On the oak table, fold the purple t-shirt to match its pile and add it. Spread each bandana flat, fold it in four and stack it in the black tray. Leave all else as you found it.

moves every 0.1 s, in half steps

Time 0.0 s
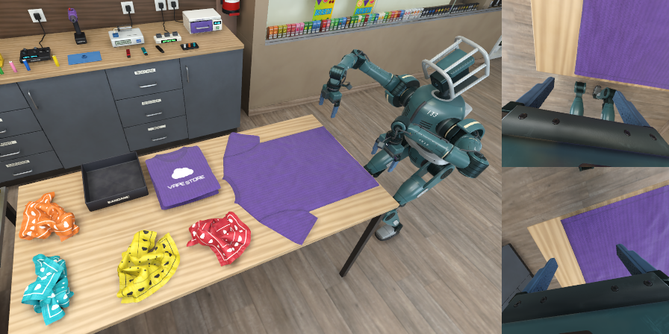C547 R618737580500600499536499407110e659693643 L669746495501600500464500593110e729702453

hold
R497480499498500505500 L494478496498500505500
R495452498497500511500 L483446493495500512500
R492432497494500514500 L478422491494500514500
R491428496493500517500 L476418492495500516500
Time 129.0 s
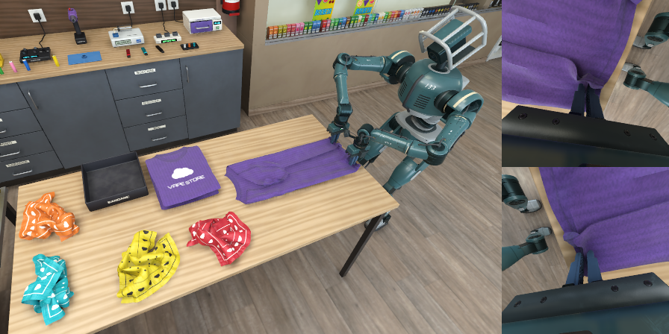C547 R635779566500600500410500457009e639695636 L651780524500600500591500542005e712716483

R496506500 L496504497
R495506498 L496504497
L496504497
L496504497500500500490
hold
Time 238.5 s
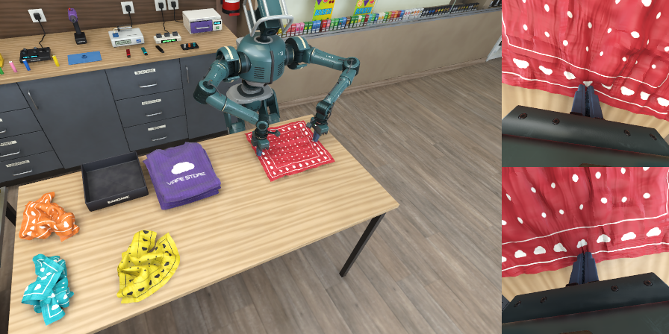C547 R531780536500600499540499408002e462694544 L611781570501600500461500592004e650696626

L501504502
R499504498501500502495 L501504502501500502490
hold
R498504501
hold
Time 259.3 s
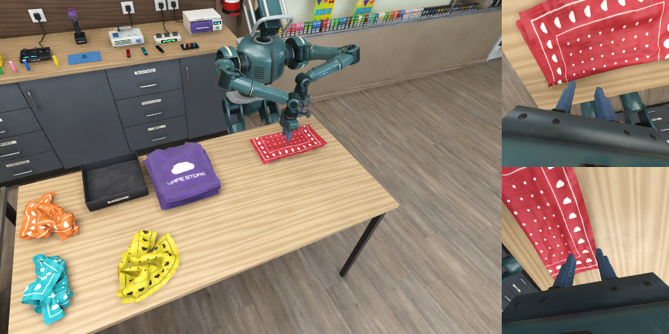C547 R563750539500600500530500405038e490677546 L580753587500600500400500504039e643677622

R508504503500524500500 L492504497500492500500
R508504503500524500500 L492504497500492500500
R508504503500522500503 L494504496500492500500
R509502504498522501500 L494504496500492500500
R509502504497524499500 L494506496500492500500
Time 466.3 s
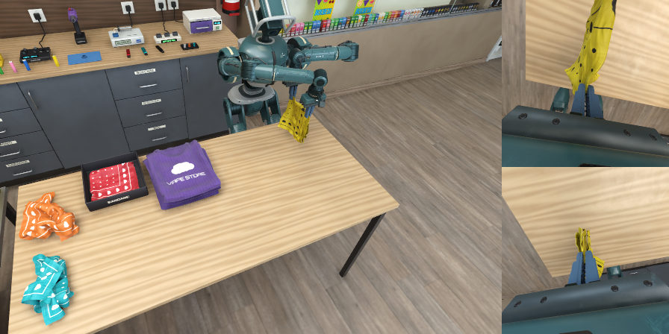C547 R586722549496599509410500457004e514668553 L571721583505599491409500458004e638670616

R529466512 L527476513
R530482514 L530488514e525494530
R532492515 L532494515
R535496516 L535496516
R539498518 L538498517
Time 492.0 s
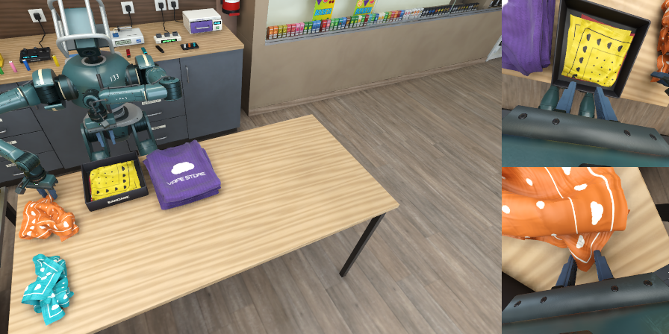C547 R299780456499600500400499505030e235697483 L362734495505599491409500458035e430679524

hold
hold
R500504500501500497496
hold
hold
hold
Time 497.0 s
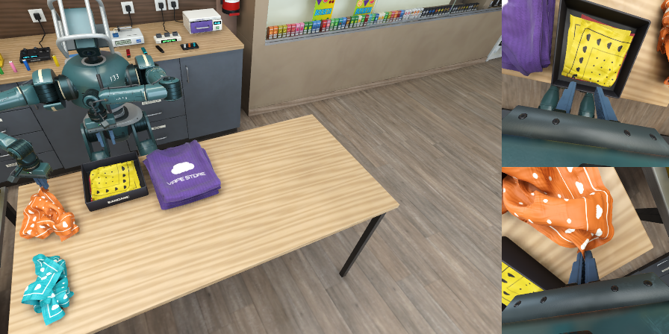C547 R301761455500600499400500502003e233693486 L362734495505599491409500458035e430679524

R507434492495496498500e498478505
R509432491495494498500
R511430487492494497500
R512428485492494497500
R513426482492494497500
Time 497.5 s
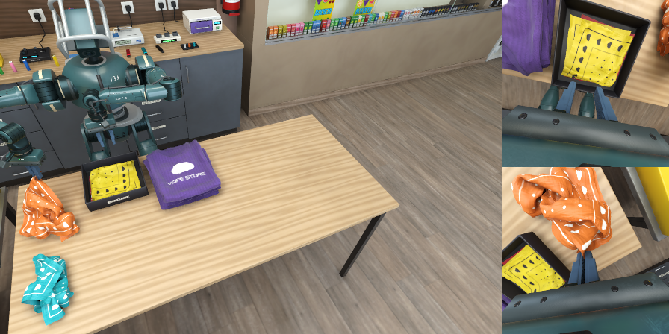C547 R304742452503600493400502496003e233688487 L362734495505599491409500458035e430679524

R515424481491494496500
R515422481491494496500
R514420479491494496500
R516420478492494497500
R516420478490492498500
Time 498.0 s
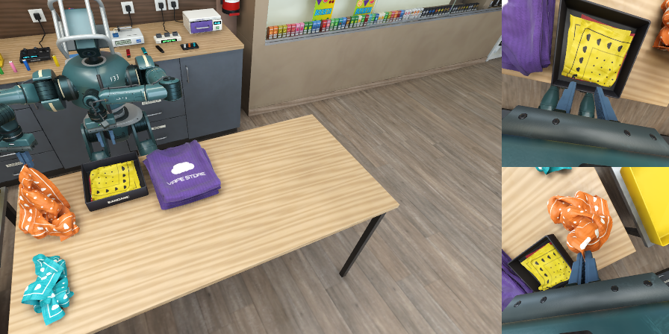C547 R308720447507599485401505490003e237682485 L362734495505599491409500458035e430679524

R516418478487492496500e514466497
R515418481486494494500
R515418481484494495500
R514418479482492496500
R514416479479492495500
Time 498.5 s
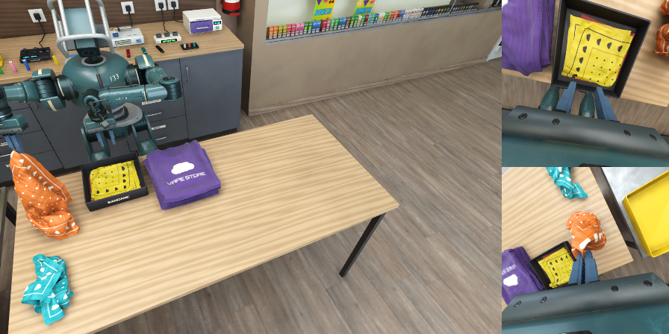C547 R312697441512595472402508483003e241674484 L362735495505599491409500458035e430679524

R515418481479494495500
R514420479481494494500
R516420478481492494500e515468503
R515422481481492494500e516466505
R515424481481494494500 L500500500
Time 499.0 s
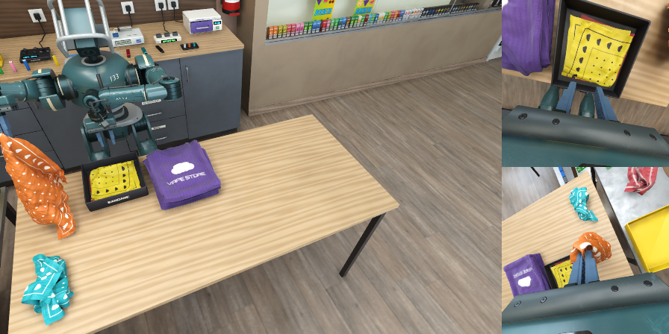C547 R316675436520588456404509475003e245666484 L362734495505599491409500458035e430679524

R515426481482494496500
R513426482482494496500
R514430484482494496500
R514432484482494496500
R514434484482494496500
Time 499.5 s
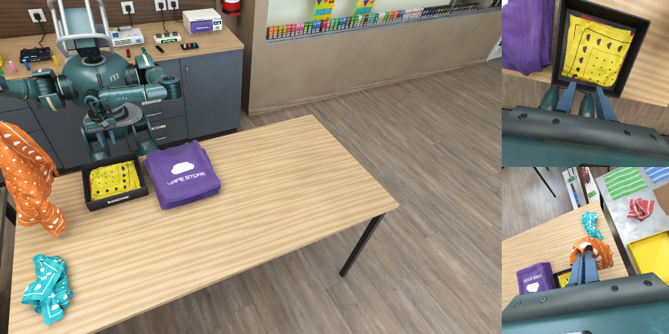C547 R320655431526579444406508468003e251659485 L362734495505599491409500458035e430679524

R515436486482494496500
R516440487483496498500
R514444488483496498500e516476510
R515446490483494498500
R513448491483496498500
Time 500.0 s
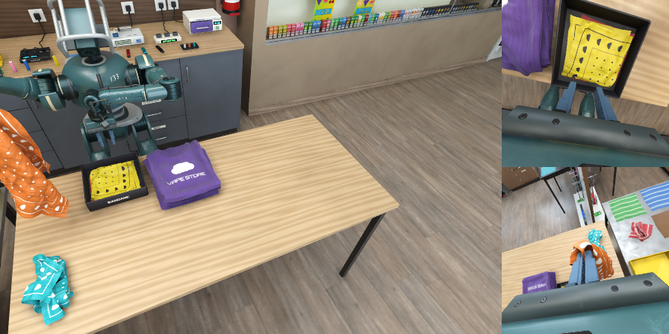C547 R324639428531568434408505462003e256653486 L362735495505599491409500458035e430679524

R512452489486496498500
R513458491487496497500
R508476494
R502492499
R498500501498500501500
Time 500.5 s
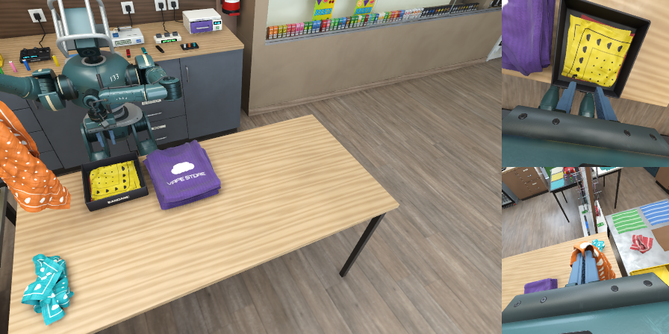C547 R327630426533562429408503460003e260650487 L362734495505599491409500458035e430679524

hold
hold
hold
hold
hold
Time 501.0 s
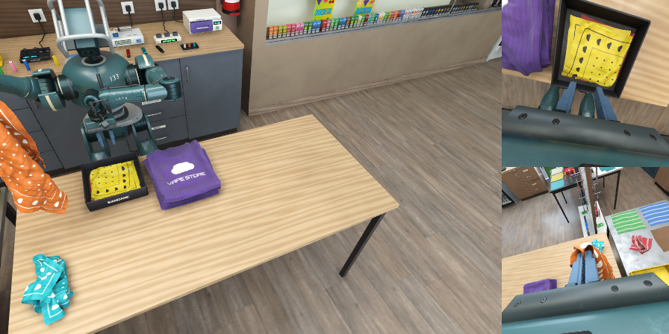C547 R327630426533561428408502460003e259650487 L362734495505599491409500458035e430679524

hold
hold
hold
hold
hold
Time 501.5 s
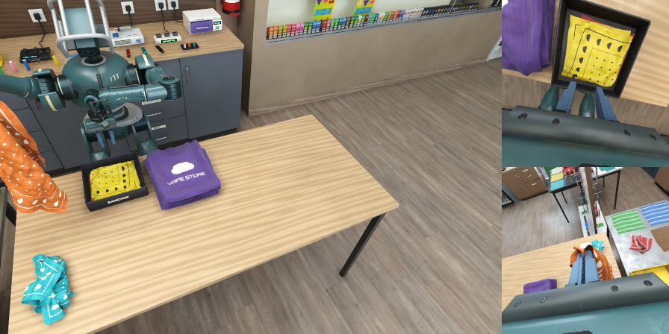C547 R327631426533562428408503460003e259650487 L362734495505599491409500458035e430679524

hold
hold
hold
hold
hold
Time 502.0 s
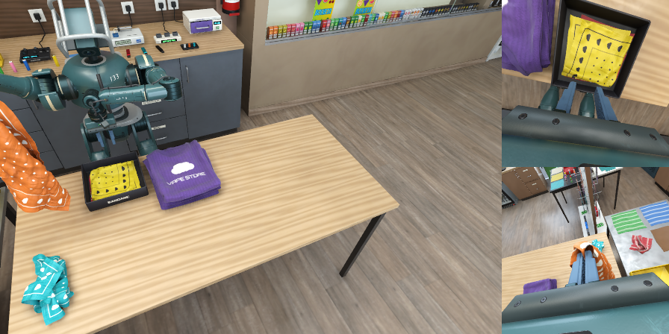C547 R327631426533562428408503460003e259650487 L362734495505599491409500458035e430679524

hold
hold
B500502500
B500504500
B500506500
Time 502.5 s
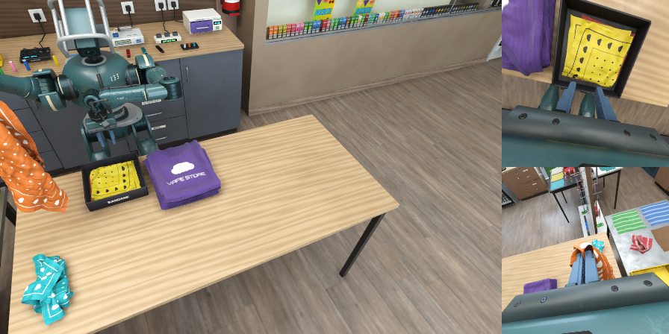C547 R327631427533562428408503460003e260650487 L363734496505599491409500458035e431679524

B501507500
B501509500
B500511500
B500512500
B501514500
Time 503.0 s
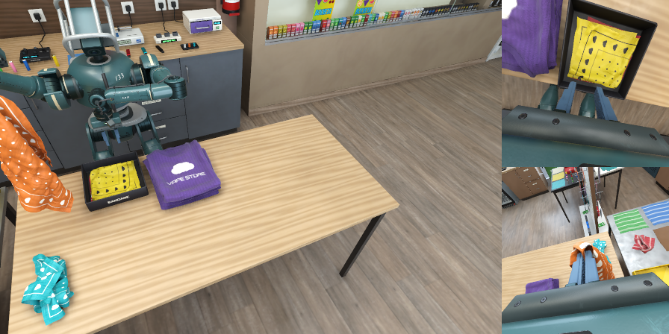C547 R332630429533562428408502460003e265650489 L368734498505599491409500458035e436679527

B501516500
B501517500
B501519500
B501521500
R502500499 B501522500
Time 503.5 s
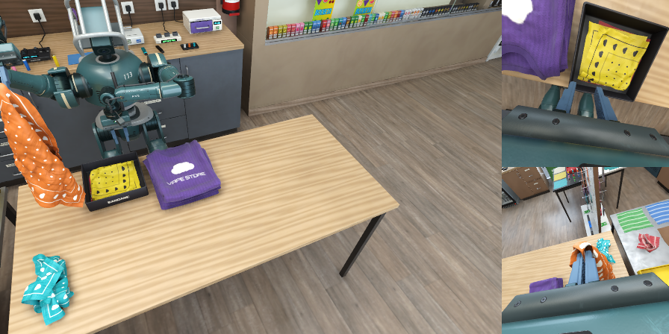C547 R341631432533562428408503460003e274650493 L377734501505599491409500458035e445679530

B501523500
B501525500
B501526500
B501527500
B502529499
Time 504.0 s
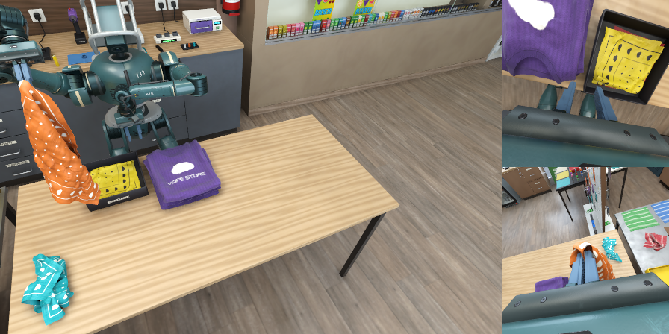C547 R354631438533562428408502460003e287650498 L390734507505599491409500458035e458679536

B502531499
B502531500
B501532500
B501533500
B502535500
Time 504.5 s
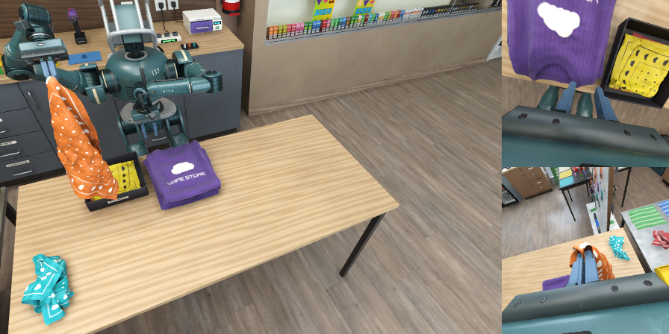C547 R370631444533562428408503460003e303650505 L405734513505599491409500458035e474679542

B502535500
B502536500
B502537500
B502538500
B502538500
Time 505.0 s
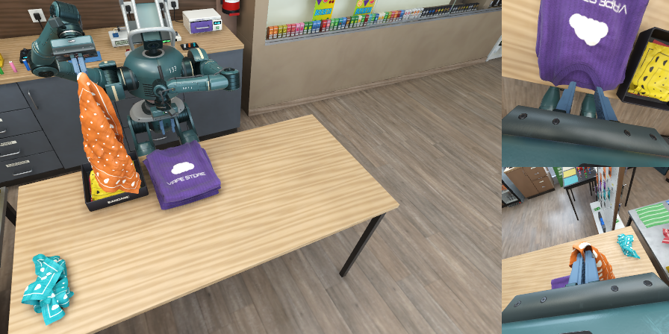C547 R389631452533562428408503460003e322650512 L424734521505599491409500458035e493679549

B502539500
B502539500
B501540500
B501540499
B502540499
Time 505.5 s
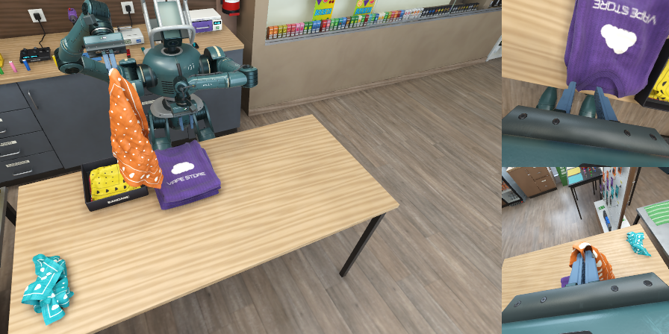C547 R409631460533562428408503460003e342650521 L444734529504599491409500458035e513679558

B503540500
B502541500
B502541500
B502541500
B502540500
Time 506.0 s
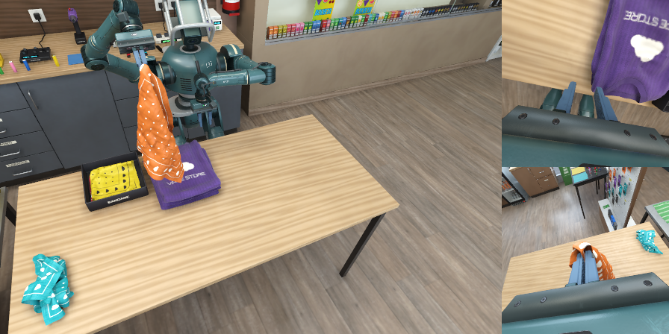C547 R430630469533561428408502460003e363650529 L465734537505599491409500458035e533679566

B502540500
B502540500
B502540500
B502539500
B502538500
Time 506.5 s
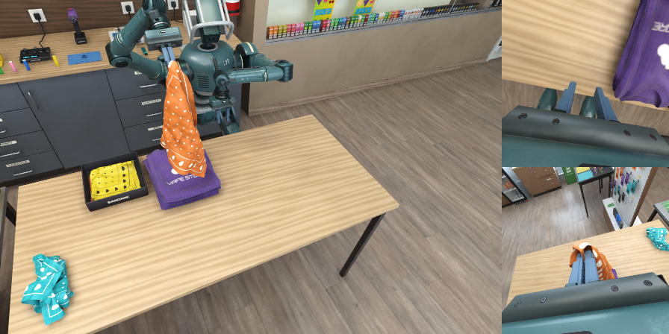C547 R450631477533562428408502460003e383650538 L485734546504599491409500458035e554679574

B502538499
B502538499
B501537500
B501536500
B502535500
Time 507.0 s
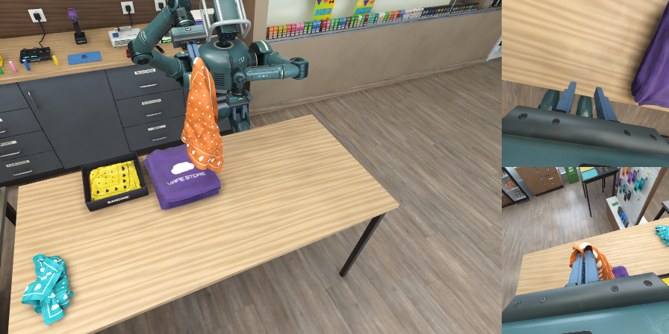C547 R469631485533562428408502460003e402650546 L504734554504599491409500458035e573679582

B502534500
B502533500
B501532500
B501531500
B501530500
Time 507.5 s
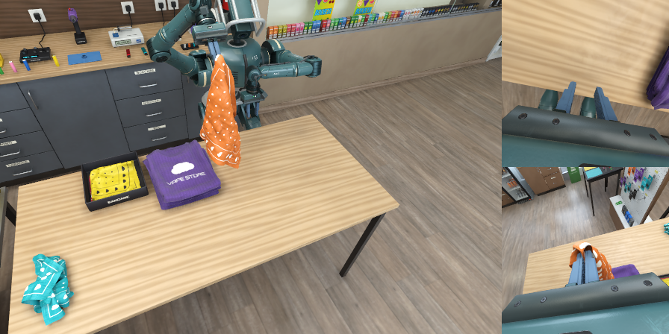C547 R485631491533562428408502460003e418650552 L521734560504599491409500458035e589679589

B502528500
B502527500
B501526500
B501525500
B501523500
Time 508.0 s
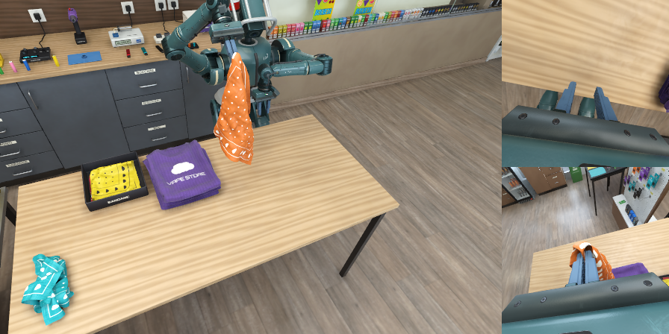C547 R499630497533562428408502460003e432650558 L535734566504599491409500458035e603679594

B501521500
B501520500
B501519500
B501517499
B501515499
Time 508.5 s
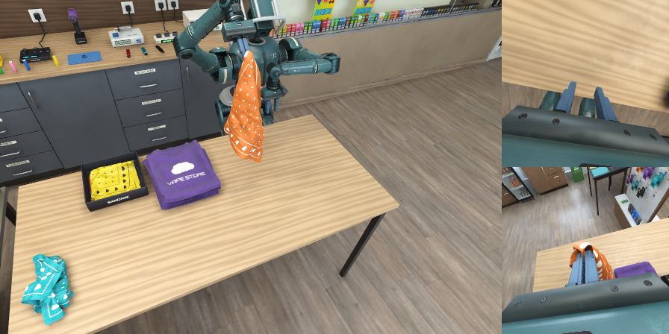C547 R509630501533562428408502460003e442650562 L545734570504599491409500458035e613679598

B501514500
B500512501
B500510500
B501509500
B501507500
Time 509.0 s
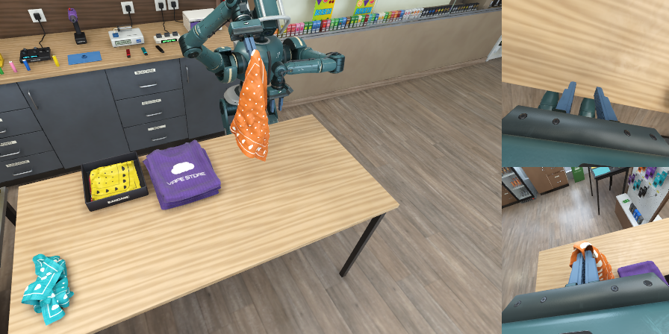C547 R515630503533561428408502460003e448650564 L551734572505599491409500458035e619679601

B500505500
B500503500
hold
hold
hold
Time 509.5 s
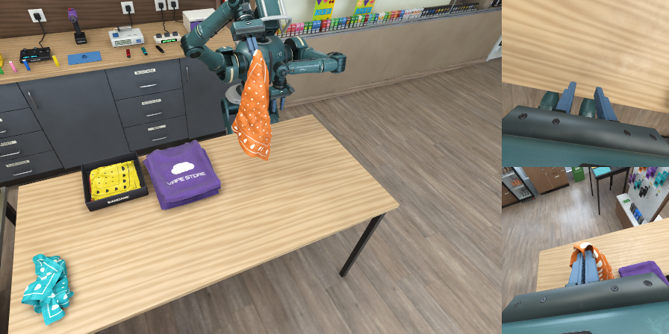C547 R516631504533562428408502460003e449650565 L552734573504599491409500458035e620679601

hold
hold
hold
hold
hold
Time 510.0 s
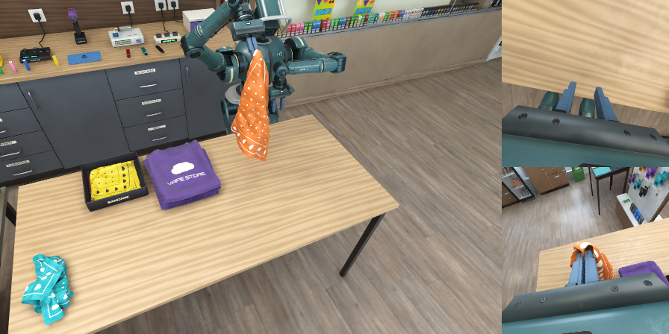C547 R516631504533562428408502460003e449650565 L552734573504599491409500458035e620679601

hold
hold
hold
hold
hold
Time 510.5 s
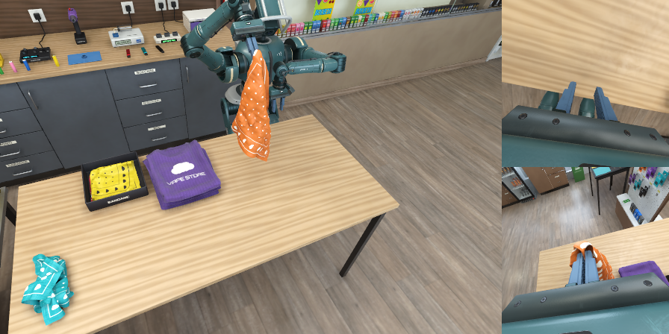C547 R516631504533562428408503460003e449650565 L552734573504599491409500458035e620679601

hold
hold
hold
hold
hold
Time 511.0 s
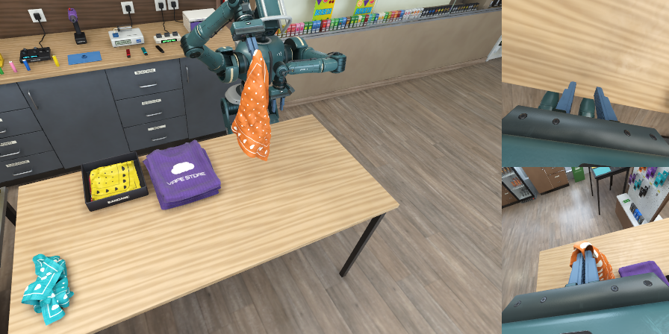C547 R516631504533562428408503460003e449650565 L552734573504599491409500458035e620679601

hold
hold
hold
hold
hold
R518502500500498500500 L512500505
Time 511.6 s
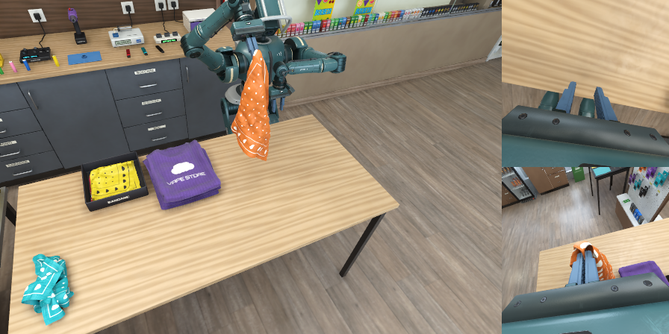C547 R516631504533562428408502460003e449650565 L552734573504599491409500458035e620679601

R536504500500494500500 L522500509
R547506500498492501500 L531500511
R552506500498492501500 L531500513500500500503
R554506499498492501500 L532500515
R556506500498492501500 L535500516
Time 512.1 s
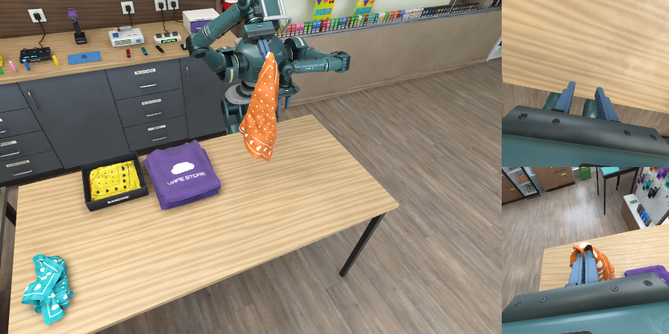C547 R529632504537561430411502455003e456649563 L560734576504599491409500458038e628680606

R562506502497492499500 L540500516
R564508503499490498500 L540500517
R567508504500488500500 L542500517
R567510504498490501500 L543500518
R571508506498490501500 L546500519
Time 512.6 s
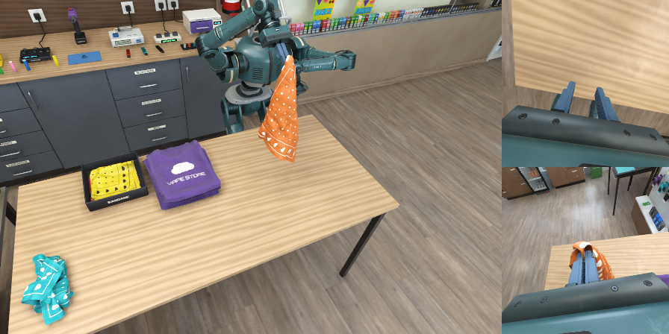C547 R546635505543561433415501447003e467648560 L571735581504599491409500458038e637681614

R572510508498488501500 L546500519500500500503
R573510507497488499500 L548500518
R573510510497490499500 L549500520e533502546
R573510512497488499500 L547500521e531500547
R574508513497486499500 L547500521499498498500
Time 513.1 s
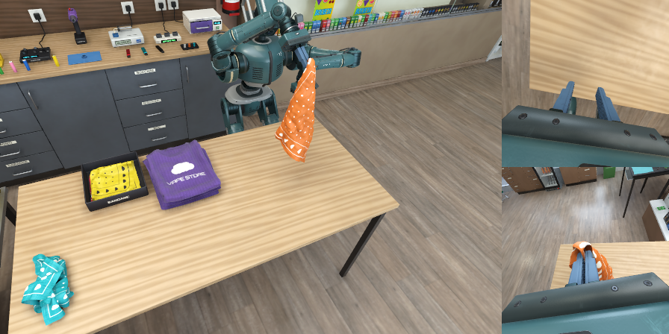C547 R566637507549560437421500438003e480648559 L584735586504599491409500458041e647683627

R572510513499486498500 L548500518
R572512513499488498500 L548500518
R570510513499488498500 L546500519
R568510514497488499500 L544500520
R564508514497488499500 L543500518
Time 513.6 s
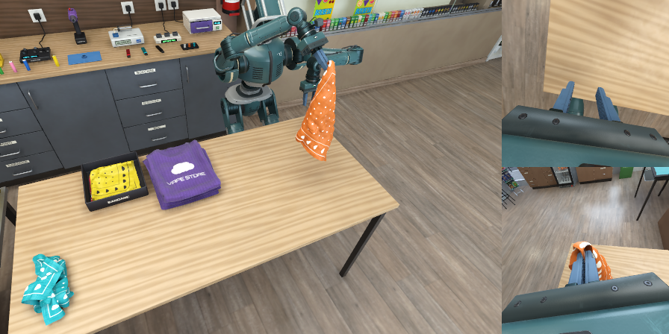C547 R586641511557559443429500429003e493649560 L596735592504599490409500458041e655685640

R562508515499488498500 L540500517500500500503
R559510515499490498500 L538500517
R557510514499490498500 L537500515
R552508514499490498500 L534500514
R549508513499492498500 L531500513
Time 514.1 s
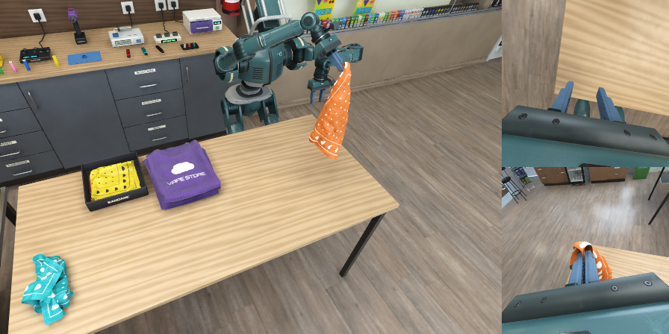C547 R602643515563558448436501423003e506651563 L607735596504599490409500458044e658688653

R545506513498492501500 L529500512
R538504512498492501500 L525500510
R522502507 L516500505
R505502502
hold
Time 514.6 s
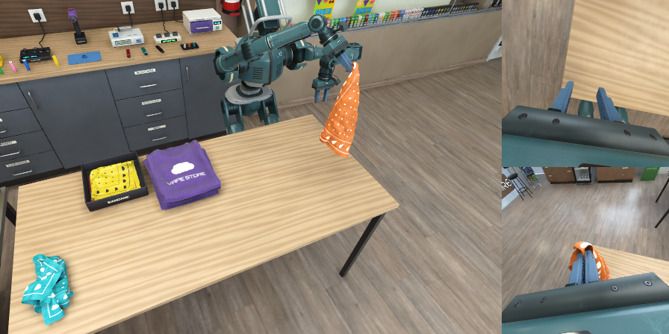C547 R610645517565557451440500420003e513652566 L612735598504599490409499458044e659690659

hold
hold
hold
hold
hold
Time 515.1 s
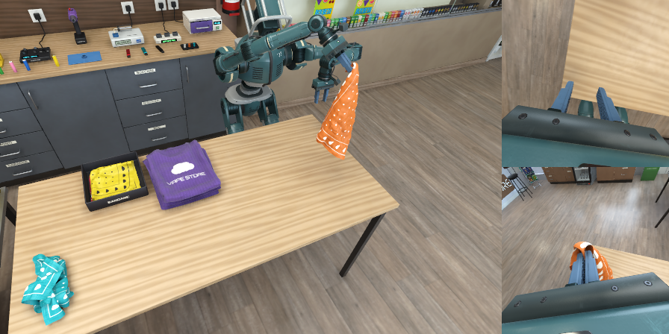C547 R610645517565557451440500420003e513652566 L612735598504599490409500458044e659690659

hold
hold
hold
hold
hold
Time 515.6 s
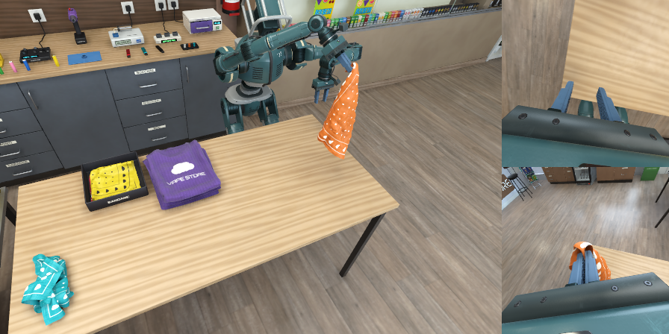C547 R610645517565557451440500420003e513652566 L612735598504599490409500458044e659690659

hold
hold
hold
hold
hold
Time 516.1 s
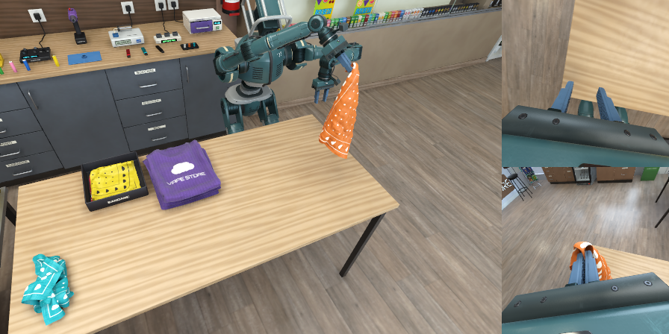C547 R610645517565557451440500420003e513652566 L612735598504599490409500458044e659690659

hold
hold
hold
hold
hold
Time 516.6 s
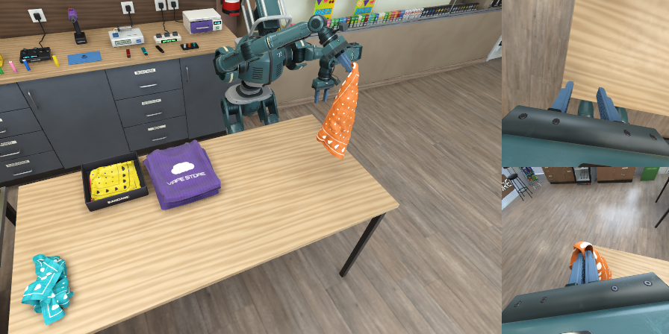C547 R610645517565557451440500420003e513652566 L612735598504599490409500458044e659690659

hold
hold
hold
hold
hold
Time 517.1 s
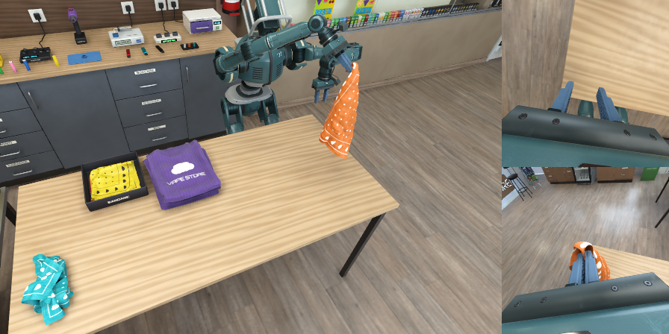C547 R610645517565557451440500420003e513652566 L612735598504599490409500458044e659690659

hold
hold
hold
hold
hold
